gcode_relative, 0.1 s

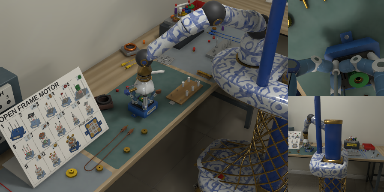R 333 471 54, 0 1 -100, 71 -71 0, 11, tips 0 -14 132, 12 7 132, -12 6 132. Base. Camera -583 1630 1257, 49 -62 -61, -78 -62 0

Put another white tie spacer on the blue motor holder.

G91 G1 X0.1 Y0.1 Z14.7 A0.0 B0.0 C0.0 S19.5
M100 (thumb) 0.0 -5.0 0.9
M100 (index) 3.8 1.8 0.8
M100 (middle) -4.0 2.7 0.8
